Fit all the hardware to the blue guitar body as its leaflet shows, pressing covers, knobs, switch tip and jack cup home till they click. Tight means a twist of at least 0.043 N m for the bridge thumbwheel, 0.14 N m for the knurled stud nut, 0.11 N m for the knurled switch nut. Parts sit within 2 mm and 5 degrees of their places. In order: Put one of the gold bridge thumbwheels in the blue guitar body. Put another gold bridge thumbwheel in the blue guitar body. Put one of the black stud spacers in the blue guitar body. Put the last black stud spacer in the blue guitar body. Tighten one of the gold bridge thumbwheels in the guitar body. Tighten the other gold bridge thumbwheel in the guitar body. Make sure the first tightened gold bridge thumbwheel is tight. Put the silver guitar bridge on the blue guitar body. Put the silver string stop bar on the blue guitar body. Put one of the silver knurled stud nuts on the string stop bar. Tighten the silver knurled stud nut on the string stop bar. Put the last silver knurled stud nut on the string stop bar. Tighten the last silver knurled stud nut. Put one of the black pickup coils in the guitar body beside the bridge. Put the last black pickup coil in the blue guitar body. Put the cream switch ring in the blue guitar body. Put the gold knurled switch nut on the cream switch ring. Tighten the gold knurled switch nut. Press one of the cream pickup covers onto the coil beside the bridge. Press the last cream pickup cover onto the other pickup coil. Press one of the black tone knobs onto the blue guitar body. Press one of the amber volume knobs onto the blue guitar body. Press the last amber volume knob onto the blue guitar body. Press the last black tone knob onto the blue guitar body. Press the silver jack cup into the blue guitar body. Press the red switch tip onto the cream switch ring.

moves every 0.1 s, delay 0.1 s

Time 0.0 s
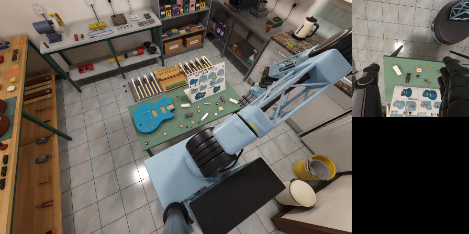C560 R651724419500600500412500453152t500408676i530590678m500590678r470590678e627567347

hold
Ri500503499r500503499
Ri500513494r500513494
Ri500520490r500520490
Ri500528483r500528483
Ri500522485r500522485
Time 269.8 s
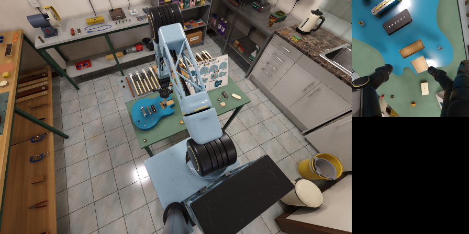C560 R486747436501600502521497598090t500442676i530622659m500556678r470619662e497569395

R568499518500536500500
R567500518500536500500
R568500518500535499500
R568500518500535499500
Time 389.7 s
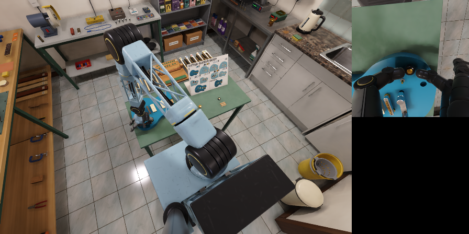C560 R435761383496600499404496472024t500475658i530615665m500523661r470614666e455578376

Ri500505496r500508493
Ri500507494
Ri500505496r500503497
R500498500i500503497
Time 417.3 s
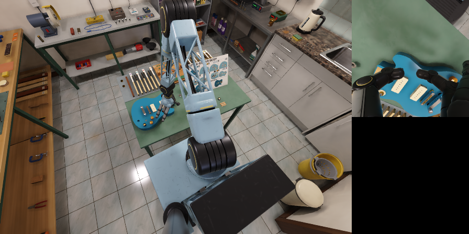C560 R493748416500600499443499418027t500474658i530624657m500524660r470625657e513566398

R564500524499500501500
R564500524
R565500525e567506501
R564500525e563507497
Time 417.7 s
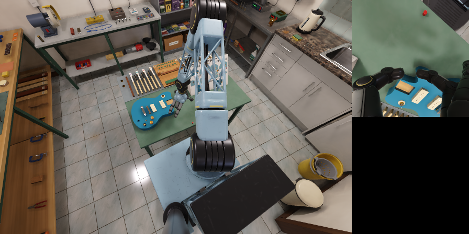C560 R519748426499600498444498417027t500474658i530624657m500524660r470625657e541568400

R562500524
R565500524500500500500
R567501525
R567502525500500500500
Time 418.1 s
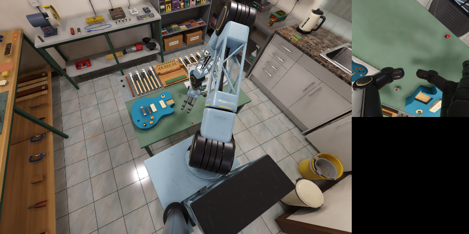C560 R545748436499600498444497417027t500474658i530624657m500524660r470625657e568573397

R565504525
R565506525500500500500
R566509525
R566512525
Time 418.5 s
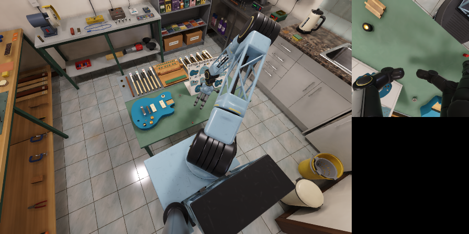C560 R572750447498600497444497417027t500474658i530624657m500524660r470625657e590582391

R564515524500500500500
R561521523
R554526521
R540531516
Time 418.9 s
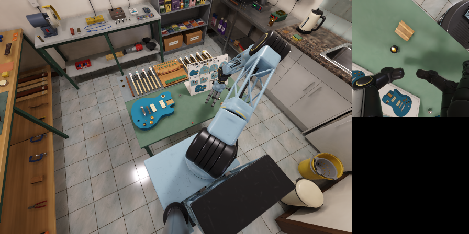C560 R598757457497600496444495417027t500474658i530624657m500524660r470625657e604599387

R524531510
R509526504
R501517501
hold
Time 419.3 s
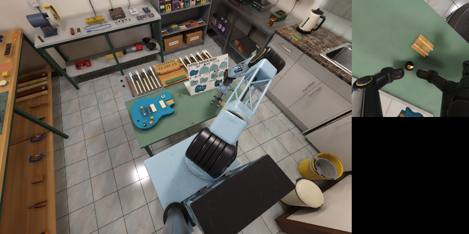C560 R607768460497600496444495417027t500474658i530624657m500524660r470625657e606611387

hold
hold
hold
hold
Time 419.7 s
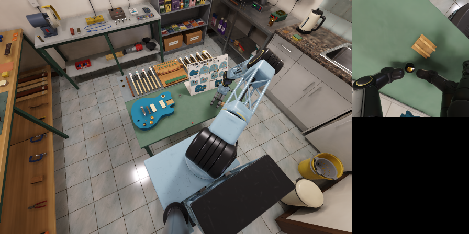C560 R606769460498600497444496417027t500474658i530624657m500524660r470625657e605611388

hold
R499500500
hold
R499500500
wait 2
R500500500
R500502500
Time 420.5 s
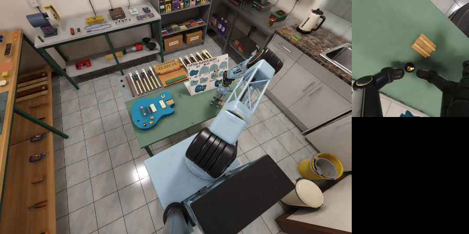C560 R606770460498600497444496417027t500474658i530624657m500524660r470625657e605611388

R500504499500499501500
R500504499
R501504499500500500500
R500503500
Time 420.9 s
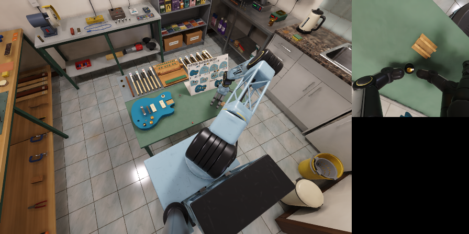C560 R606771460497600497445496417027t500474658i530624657m500524660r470625657e606613388

R499504500
hold
R500502500
R500501500t500502500m500499500
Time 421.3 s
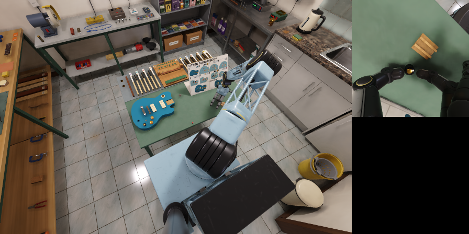C560 R606772460497600497445496417027t500474658i530624657m500524660r470625657e605614388

Rt500506500m500495500
hold
Rm500495500
Rt500503500m500495500
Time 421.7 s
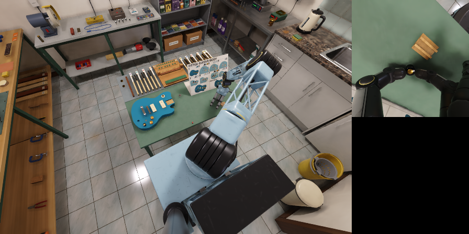C560 R606772460498600497445496417019t500478658i530624657m500520660r470625657e605614388

Rt500499500i500499501m500497499r500498502
Rt500499499i500496504r500495505
Ri500495504m500498498r500493506
Rt500502499i500493505m500497499r500493505
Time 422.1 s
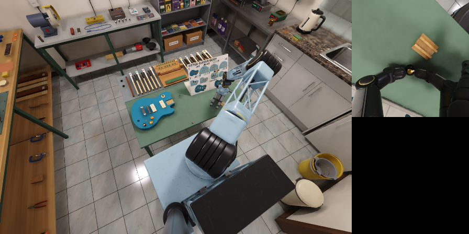C560 R606772460497600497445496417018t500477658i530622659m500519660r470621660e605614388

Ri500493506r500497503
Ri500496504r500496503
Ri500496503r500496503
R500495500i500498501r500497502
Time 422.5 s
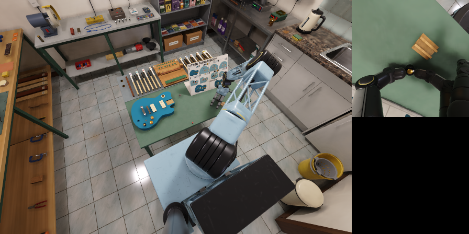C560 R606772460498600497445496417018t500477658i530615665m500519660r470615665e605614388

R499488499r500498501
R495476498i500499500
R489466496
R473461491
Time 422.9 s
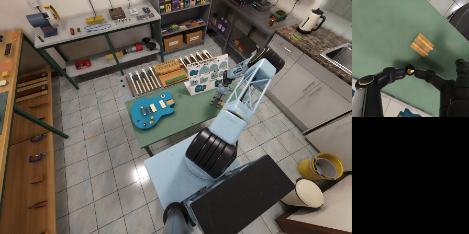C560 R604764459498600497445496417018t500478658i530613666m500519660r470613666e605605387

R455465483
R441472477
R437478475
R436484475
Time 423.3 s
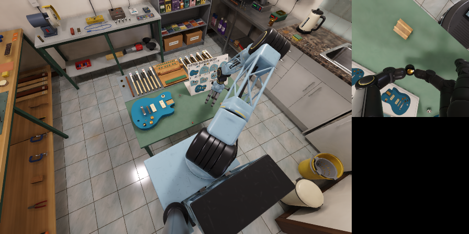C560 R583752451498600498445497417018t500478658i530613666m500519660r470613666e595586389

R435488475
R434491475
R433492475
R433494474
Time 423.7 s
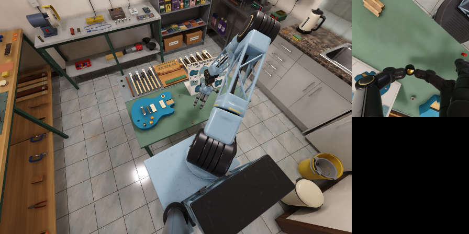C560 R557748441498600498445497417018t500478658i530613666m500519660r470613666e576574394

R433496474
R433498474
R433499474
R433500474
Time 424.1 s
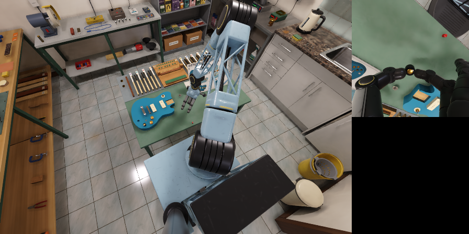C560 R529747430498600497444497417018t500478658i530613666m500519660r470613666e552568399

R434500474
R433499475
R434499475
R433500474
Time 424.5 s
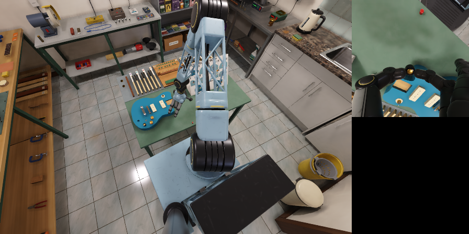C560 R502747420498600497445496417018t500478658i530613666m500519660r470613666e525566399

R434500474
R433500474
R434500474
R434500474
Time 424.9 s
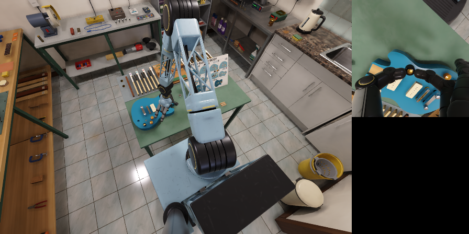C560 R475747409498600497445496417018t500478658i530613666m500519660r470613666e499565394

R434501475
R434505475e445507480
R436510476e446512480
R445515478
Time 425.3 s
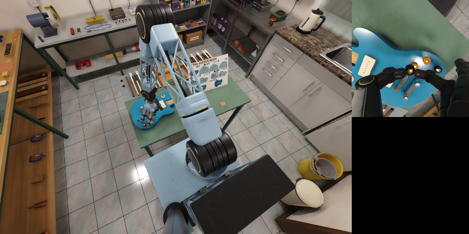C560 R449749399498600497445496417018t500478658i530613666m500519660r470613666e477568386

R456518483500500501500
R474519490
R489516496
R499510500
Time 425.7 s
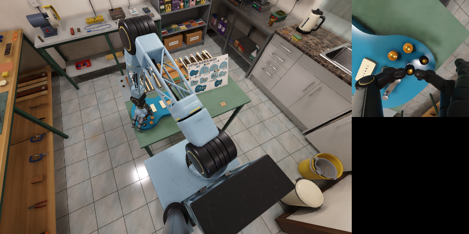C560 R436756394498600497444496417018t500478658i530613666m500519660r470613666e466575383

R501504500
hold
hold
hold
hold
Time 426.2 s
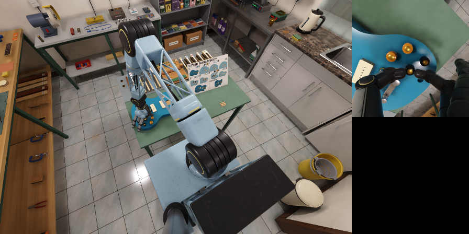C560 R437757394498600497444496417018t500478658i530613666m500519660r470613666e466576384

R500500500500501500500
R501500500
hold
hold
hold
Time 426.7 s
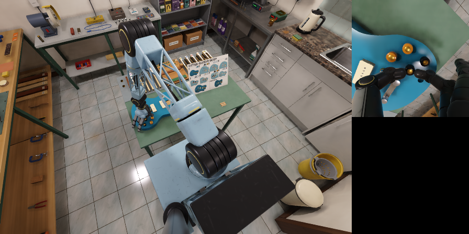C560 R437757394498600497444496417018t500478658i530613666m500519660r470613666e466576384

hold
R500500501
R500501501
R500503501
R500504500
R500503500
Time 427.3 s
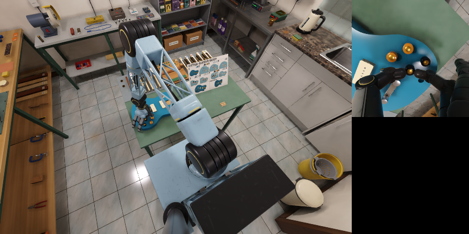C560 R437758394498600497444496417018t500478658i530613666m500519660r470613666e466577384

R500502500
hold
R500502501
hold
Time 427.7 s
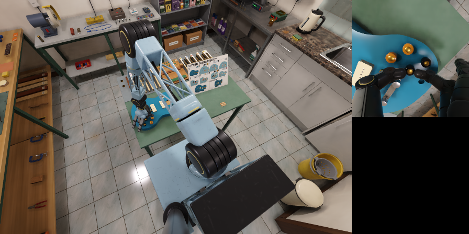C560 R437759394498600497444496417018t500478658i530613666m500519660r470613666e465578384

R500502500
R500502500
R500504500
hold
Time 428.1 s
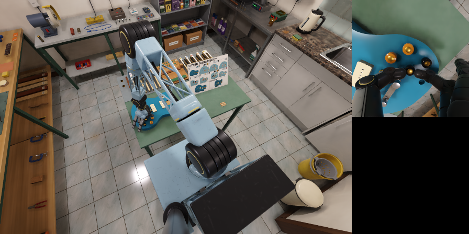C560 R437760394498600497444496417017t500478658i530613666m500519660r470613666e465579384

R500502500
hold
hold
hold
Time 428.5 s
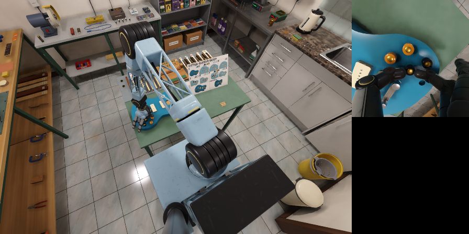C560 R437761394498600497444496417017t500478658i530613666m500519660r470613666e465580384

Rm500498499
Rt500501500m500499500
Rt500499500m500501500
hold
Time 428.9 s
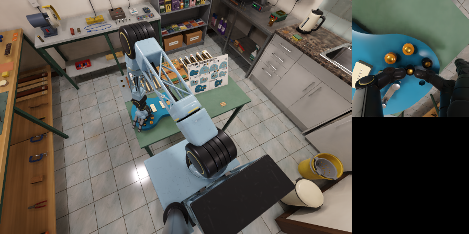C560 R437761394498600497444496417018t500478658i530613666m500519661r470613666e465579384

Rt500498500m500502500
Rt500497500i500505497m500504500r500505497
Rt500498500i500508494m500503500r500508494
Ri500509494r500508494
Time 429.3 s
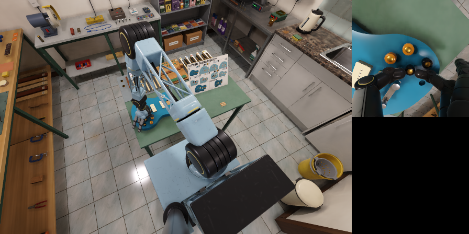C560 R437761394498600497444496417022t500476658i530615664m500522661r470616664e465580384

R500500500500500499500i500507495r500506495
R500497499502500498500i500504496r500504496
R499495498503500497500i500502498
Ri500502498r500502498
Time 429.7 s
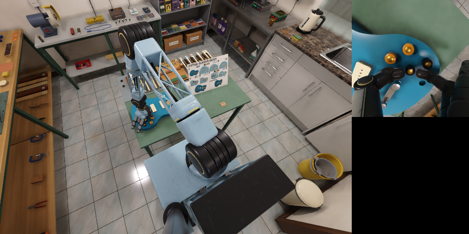C560 R437760394499600498444498417024t500475658i530622659m500523661r470623658e461578381

R499498500i500505496
hold
Rt500502500i500502498m500497499
Rt500505500m500494499
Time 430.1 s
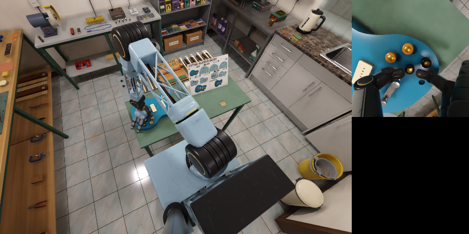C560 R436760394501600499444500417024t500475658i530625657m500523661r470625657e460578380

hold
Rt500504500m500495500
Rt500503500m500495500
Rt500503500
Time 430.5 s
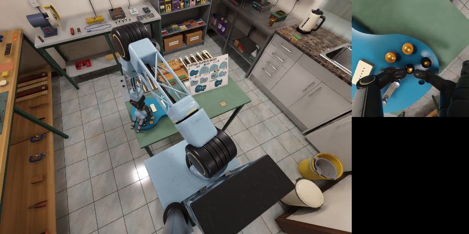C560 R436760394501600499444500417013t500480658i530624657m500516660r470625657e460578380

Rt500504500
Rt500500499
Rt500503498i500497503m500494497r500496503
Rt500501500i500500499m500500501r500500501
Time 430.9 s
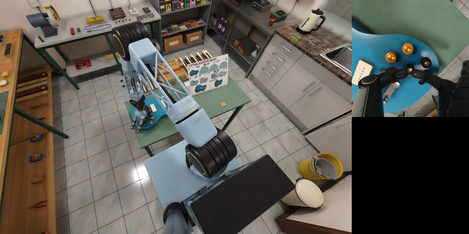C560 R436760394501600499444500417007t500482657i530624657m500512659r470624657e460578380

Rt500502499i500499500m500498499r500500501
R500501500t500501501i500501499m500503502r500502498
R500503500i500505496m500502501
R500505500i500505496
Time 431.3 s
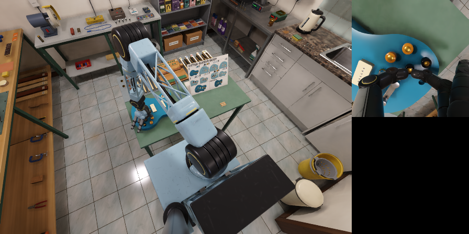C560 R436760394501600499444500417005t500484658i530622660m500512660r470622660e460578380

R500506500r500505496
R500507499r500505496
R500508499
R500508499
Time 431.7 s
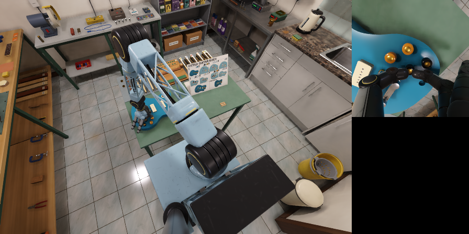C560 R436761394501600500444500417006t500484657i530623658m500513659r470624658e459579380

R500506499
R500503499t500499501m500501501
R500499499i500502498
R500497499t500498501m500502501
R500495499
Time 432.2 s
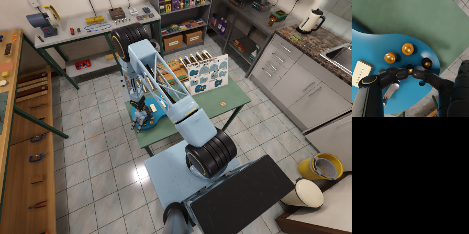C560 R436761394501600499444500417007t500484657i530623658m500514659r470625657e460579380

R501496500
hold
hold
hold
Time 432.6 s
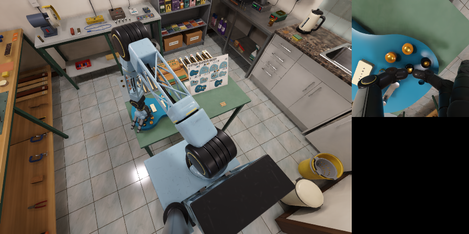C560 R436760394501600499444500417009t500482658i530623659m500515660r470625657e460578380

R500494500
R502489501500499500500t500498500m500502500
R510484509500497500500t500495500m500505500
R521484519500495500500t500492500m500509500
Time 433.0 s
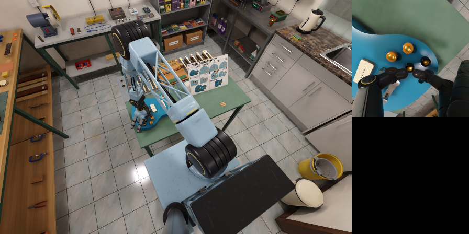C560 R437757394501600499445500417011t500482657i530623659m500516660r470625657e463574380

R533486533499493500500t500492500m500508500
R541491541499491500500
R546496547499490500500
R547498547500489500500
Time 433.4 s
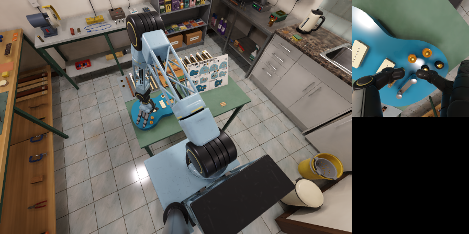C560 R450752408501600499454499411027t500474657i530623659m500524660r470625657e482572391

R548500548500489500500
R548500548500489501500
R548501548500489501500e562511521
R549502548500489501500e560515518
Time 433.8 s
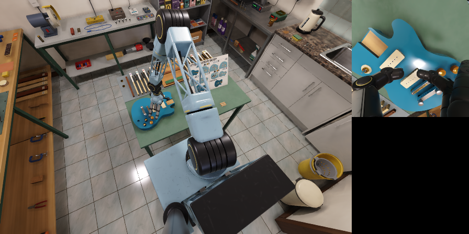C560 R470752428500600499469499405028t500473657i530623659m500525660r470625657e508576401

R548504547500489500500
R547506548500489500500
R547508547500489500500
R547511547500489500500
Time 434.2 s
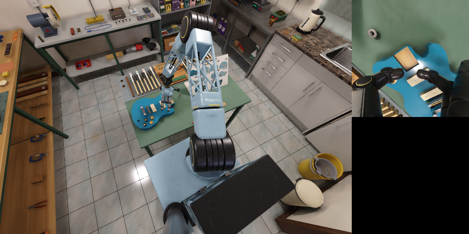C560 R489753447500600498485498401028t500473657i530623659m500525660r470625657e531585407

R545516545500490501500
R542521542500491501500
R533527532501493500500
R521528521501495500500
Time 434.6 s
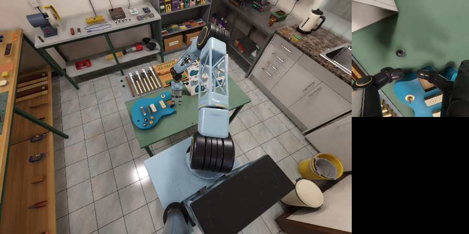C560 R507760465500600497499497400028t500473657i530623659m500525660r470625657e547601410

R508524510
R502517503
R499509500
R499503499
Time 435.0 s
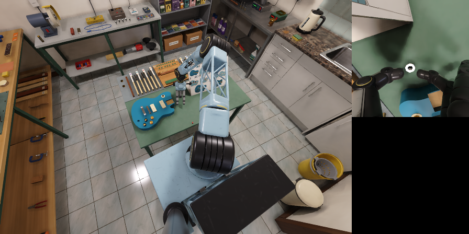C560 R511769469500600497503497400028t500473657i530623659m500525660r470625657e548609411

hold
hold
hold
R500501499
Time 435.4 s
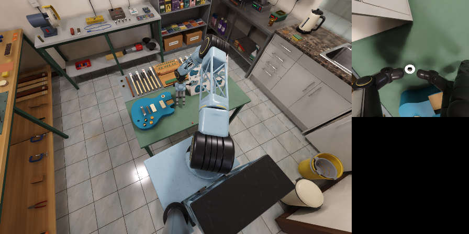C560 R511770469500600498502498400028t500473657i530623659m500525660r470625657e548608411

R500503499
R500504499501499500500
R500504500
R500503500500500500500
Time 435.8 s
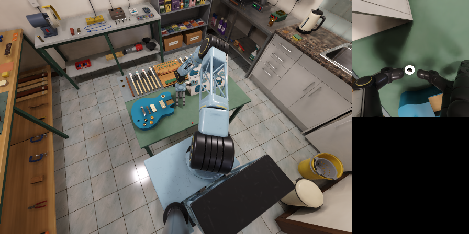C560 R511771469500600498503498400028t500473657i530623659m500525660r470625657e548609411

R500503500
R500503500
R500503499
hold
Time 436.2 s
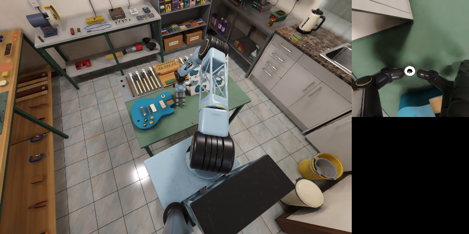C560 R511772469500600498503498400028t500473657i530623659m500525660r470625657e548610411

R500500500
Rt500503500i500502498m500498500
Rt500506500m500495500
hold
Rm500495500
